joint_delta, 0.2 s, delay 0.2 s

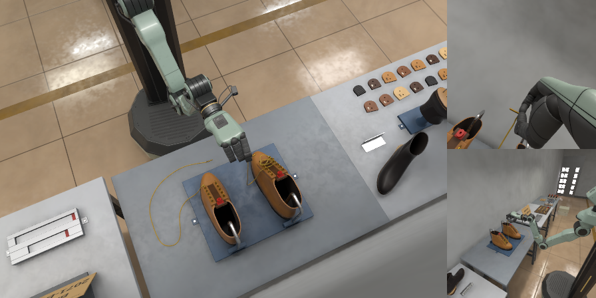R joints -18 41 117 -2 -75 7, 752 233 320, 67 25 -70, 70 12 71, 0, tips 23 48 129, 25 64 131, 8 53 79, -14 50 71. Torso joints 460. Camera 1082 100 1236, -38 8 -92, 23 97 -2

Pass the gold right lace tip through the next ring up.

R455394481396612525501t500502499i500497499m500500499r500499500
